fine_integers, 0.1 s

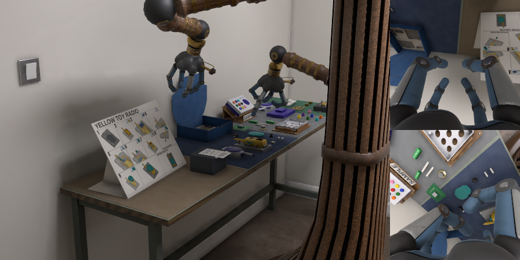R 462 -363 145, 26 -11 -96, -3 99 -12, 84, tips 0 35 122, 35 0 132, -1 139 161, -34 0 132. L 624 114 303, 37 -9 -92, -68 65 -34, 55, tips 0 37 179, 37 0 179, 0 -37 179, -37 0 179. Base. Camera -669 1949 783, 53 -80 -28, -83 -56 -1
46175,-36276,14500,-669,28742,-1730,8435,0,3468,12168,3453,29,13171,-113,13863,16126,-3383,5,13171,62413,11417,30342,-11496,25641,-3465,5466,0,3717,17923,3711,-11,17900,10,-3709,17890,-3693,15,17896,0,0,0

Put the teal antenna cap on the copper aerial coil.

44519,-38824,18303,-146,28106,-2061,8474,0,3456,12178,3463,30,13163,-92,14026,15991,-3392,4,13163,64826,16645,31042,-11821,26245,-2372,5484,0,3768,17954,3742,-11,17919,9,-3747,17903,-3732,15,17910,12,1,-3
